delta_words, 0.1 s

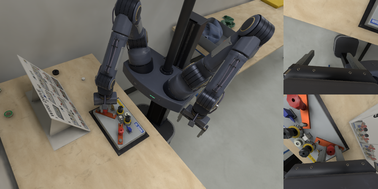R -69 861 584, 0 100 -1, -98 0 -18, 27. L 354 796 478, 0 100 0, -76 0 65, 110. Base. Camera 1791, 11 77 63, 99 -15 0

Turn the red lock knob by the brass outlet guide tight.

R away 3 tipaway 1 cw 26 close 10 L right 0 B500500500
